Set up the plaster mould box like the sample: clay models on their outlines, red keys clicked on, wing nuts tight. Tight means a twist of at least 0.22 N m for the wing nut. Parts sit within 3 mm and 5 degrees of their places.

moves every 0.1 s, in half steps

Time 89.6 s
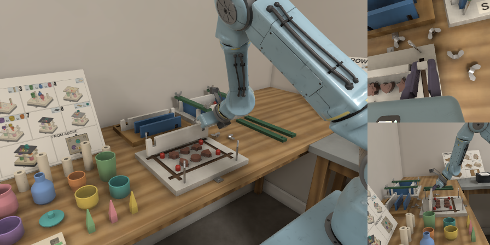C523 R519596474458567561581498559016e528495398

R498510500497500506500
R498520500494502509500
R500520502
R498514500
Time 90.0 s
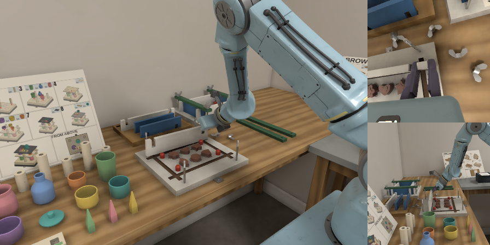C523 R519600474456567559582503558016e528497400

R498508498
R500506500
R502504502
R504502503
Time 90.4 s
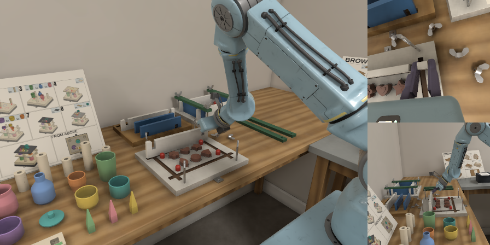C523 R519601474455567559581503558016e527499401

R502502500502500498500
R500502500503500496500
R500502500503500496500
R498504500
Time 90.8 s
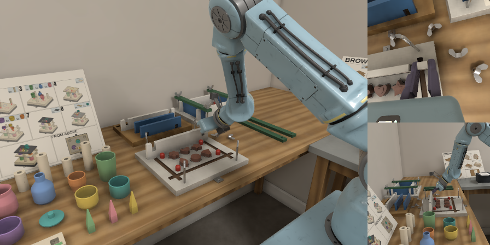C523 R519601474457567561581500558016e526499400

hold
hold
R500504500500500500500
hold
hold
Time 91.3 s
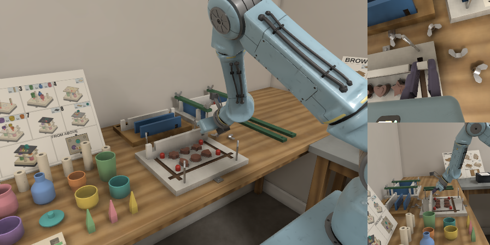C523 R519601474457566561581499558016e525500400

R500504500498500500510
hold
R500498500
R500484500500500500500
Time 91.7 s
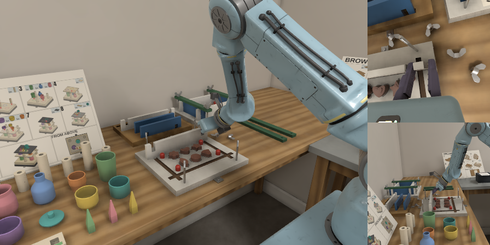C523 R519601475457567561582499558025e526500400

R496470497
R496458497500498500493
R493440503
R490420510498500500500
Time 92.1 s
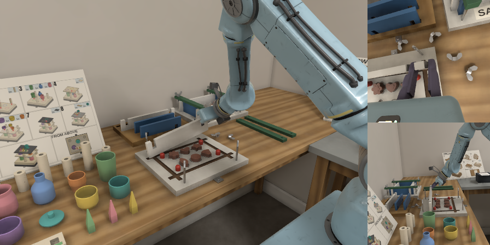C523 R518590475457567561581499559020e531492396

R478426533496500497500
R460456564492500497500
R454486575491500496500
R466496561492500497500
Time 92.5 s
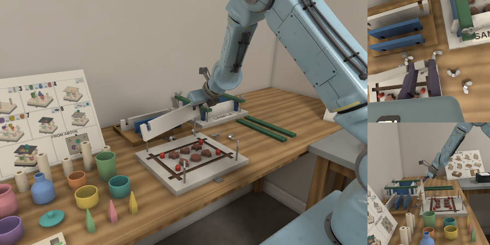C523 R510582488460572557581499559020e540487400

R474500544494500497500
R474502542
R474502544496502499500e510522536
R474502544496502499500e487530526
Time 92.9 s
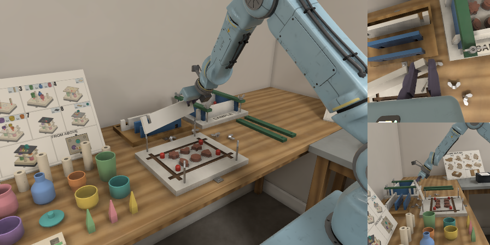C523 R505582496461574555581499559020e544491409

R472504544496502499500e461540513
R472504542494500497500
R472502544494500497500
R470504553494500497500
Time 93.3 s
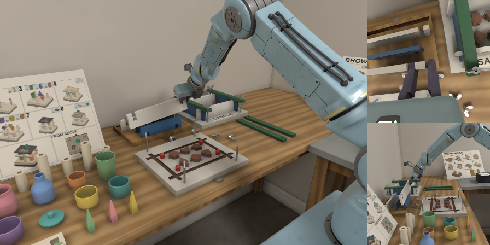C523 R499583506463577552581499559020e535501412

R462506564492500497500
R459508570492500497500
R463512560494500497500
R468514553494500497500
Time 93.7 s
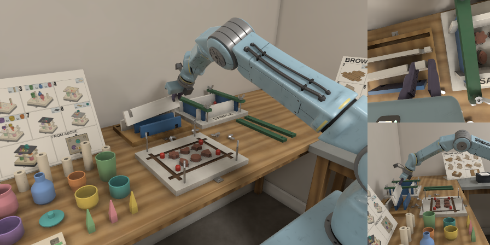C523 R490586521467581548581499559019e527519420

R471516550494500497500
R479526537
R489536518500500500500
R495526507
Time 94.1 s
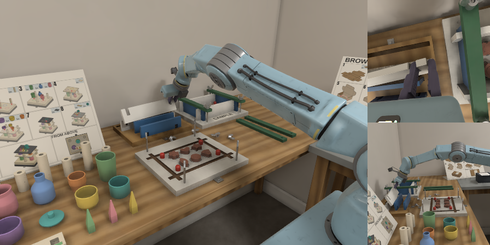C523 R486592528468583546581499559018e528535428

hold
R500500500
R500500500
hold
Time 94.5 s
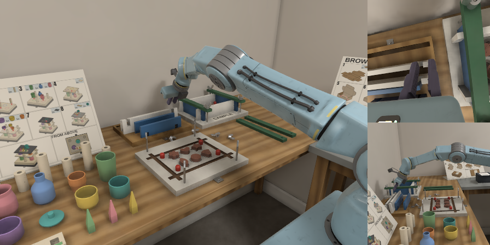C523 R486592528468583546581499559018e528536428

hold
R502510498
R505524497
R505532497498500500500
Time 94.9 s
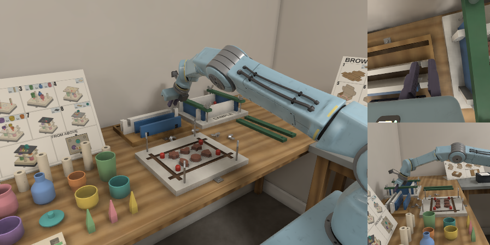C523 R487595527468583546581499559018e528536428

R502532498
R500528500
R500528500
R500518500
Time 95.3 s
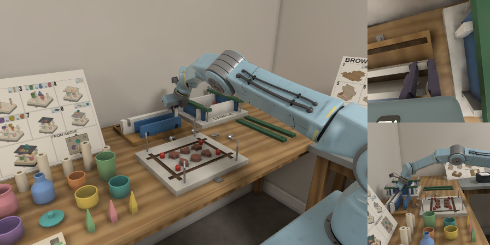C523 R487602527468583545581499559018e528539429

hold
hold
R500498500500500500481
hold
